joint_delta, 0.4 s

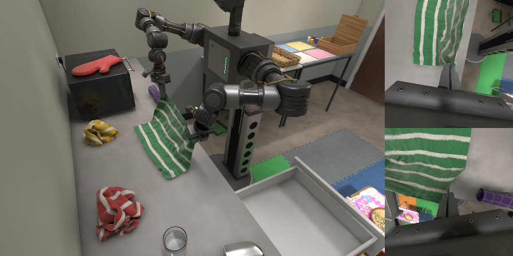R joints 110 17 -102 117 -64 12 170, 444 -49 1091, 0 21 -98, 38 -91 -19, 2. L joints 122 66 -122 114 -64 27 -129, 443 363 1090, 0 -42 -91, -100 0 1, 2. Torso joints 808. Camera 766 1016 1739, -33 -70 -63, -90 43 0

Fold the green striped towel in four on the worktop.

R371506638543357429525498 L481533493547514462506498
